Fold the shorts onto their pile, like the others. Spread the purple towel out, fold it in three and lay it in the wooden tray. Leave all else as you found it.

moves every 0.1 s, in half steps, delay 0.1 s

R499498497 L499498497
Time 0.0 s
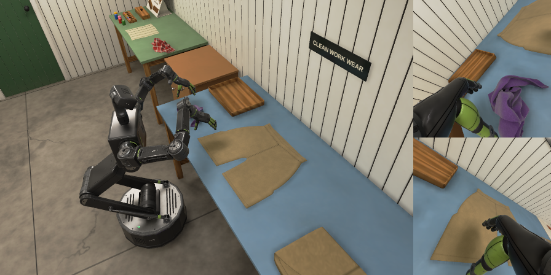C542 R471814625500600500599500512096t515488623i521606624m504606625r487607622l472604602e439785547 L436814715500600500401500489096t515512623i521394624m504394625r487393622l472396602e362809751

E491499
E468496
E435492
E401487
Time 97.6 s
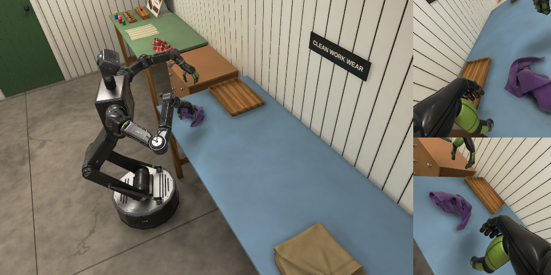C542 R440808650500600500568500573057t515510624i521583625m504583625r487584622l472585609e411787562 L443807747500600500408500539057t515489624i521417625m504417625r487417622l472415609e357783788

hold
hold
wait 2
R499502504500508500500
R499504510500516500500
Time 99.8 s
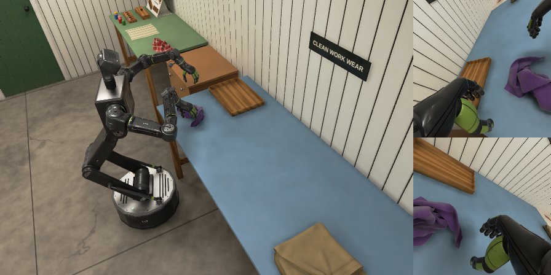C542 R443825667500600500600500492057t515510624i521583625m504583625r487584622l472585609e422790595 L443807747500600500408500539057t515489624i521417625m504417625r487417622l472415609e357783788

R504528516500530500500e506488542
R504528516500528500500e505488539
R504528514500526500500e504488537
R503526511500524500500e503486539
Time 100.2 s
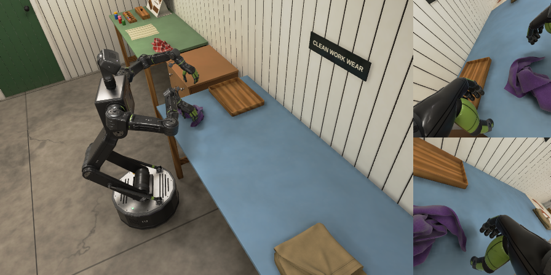C542 R444831671500600500595500470057t515510624i521583625m504583625r487584622l472585609e423787603 L444807747500600500408500539057t515489624i521417625m504417625r487417622l472415609e357783788

R501524511500522500500e502486534
R502520509500520500500e501488530
R501510504e501492519
R500502500
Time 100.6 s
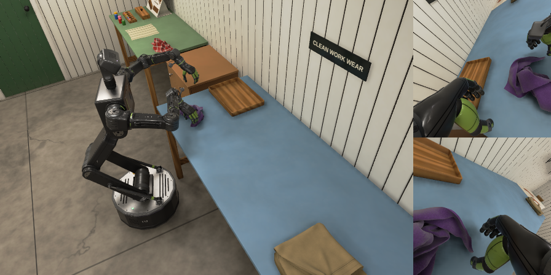C542 R445837673500600500590500456057t515510624i521583625m504583625r487584622l472585609e424785609 L443807747500600500408500539057t515489624i521417625m504417625r487417622l472415609e357783788

hold
hold
R498508499500502500500e500498506
R498518499e500496506
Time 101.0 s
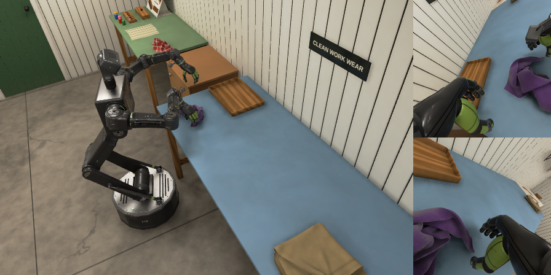C542 R445837674500600500590500455057t515510624i521583625m504583625r487584622l472585609e424785609 L443807747500600500408500539057t515489624i521417625m504417625r487417622l472415609e357783788

R500522500e501494504
R500524500501502498500e500500508
R500526500500504500500e498510508
R500526500e496516505
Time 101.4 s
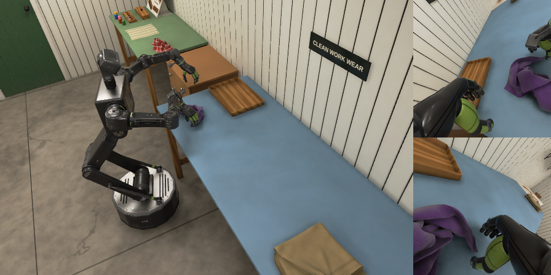C542 R445843674500600500589499454057t515510624i521583625m504583625r487584622l472585609e424785611 L443807747500600500408500539057t515489624i521417625m504417625r487417622l472415609e357783788

R500524500500502500500e496514505
R498520499e497512503
R498510499e499504504
hold
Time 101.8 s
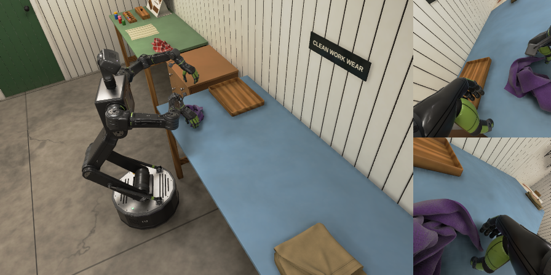C542 R446848674500600499588500453057t515510624i521583625m504583625r487584622l472585609e423787612 L444807747500600500408500539057t515489624i521417625m504417625r487417622l472415609e357783788

hold
R499498498
hold
Rt500506500i500495500m500495500r500495500l500496500
hold
Rt500506500i500495500m500495500r500495500l500496500
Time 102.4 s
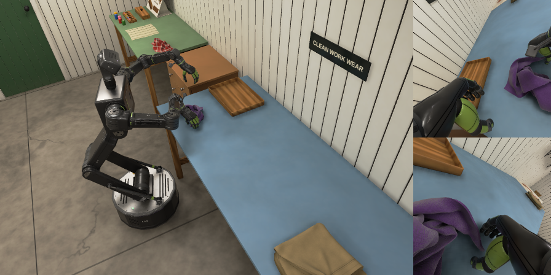C542 R446848674500600499588500453052t515513624i521580625m504580625r487581622l472582609e423787612 L443807747500600500408500539057t515489624i521417625m504417625r487417622l472415609e357783788

Rt500504500i500495500m500495500r500495500l500496500
Rt500504500i500495500m500495500r500495500l500496500
Rt500503500i500495500m500495500r500495500l500496500
Rt500504500i500495500m500495500r500495500l500496500
